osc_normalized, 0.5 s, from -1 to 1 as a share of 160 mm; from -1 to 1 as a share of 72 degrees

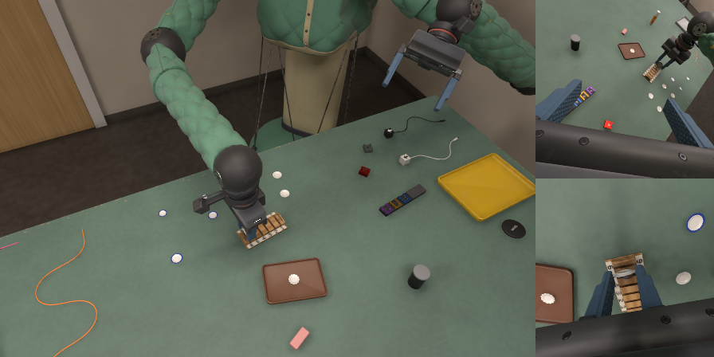R 914 202 43, -3 2 -100, -53 -85 0, 29. L 579 442 266, 81 -14 -57, -1 -98 22, 110. Camera 1319 444 766, -59 -28 -76, -42 91 0

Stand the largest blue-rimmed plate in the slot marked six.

[-0.012, 0.004, 0.027, -0.048, -0.075, -0.001, 0.51, 0.000, 0.000, 0.000, 0.000, 0.000, 0.000, -1.00]
